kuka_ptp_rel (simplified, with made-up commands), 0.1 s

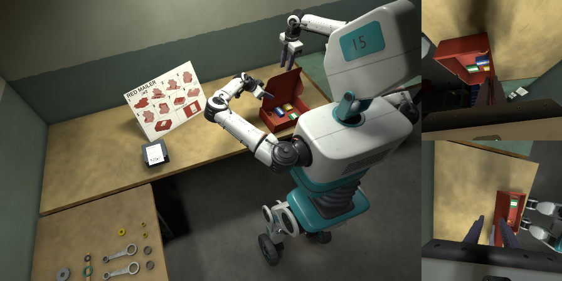R joints 118 7 -117 50 -55 92 -55, 577 -94 1079, 0 0 -100, -100 -3 0, 45. L joints 97 29 -111 80 -38 44 -64, 542 -8 944, 2 -72 -70, 100 3 0, 10. Torso joints 354. Base. Camera -308 573 1895, 58 -15 -80, -34 -94 -7

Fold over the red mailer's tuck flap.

R: PTP_REL {A1 0.53, A2 1.39, A3 0.00, A4 3.67, A5 -0.18, A6 -1.25, A7 1.79}
R: GRIP(45.9)
L: GRIP(7.4)
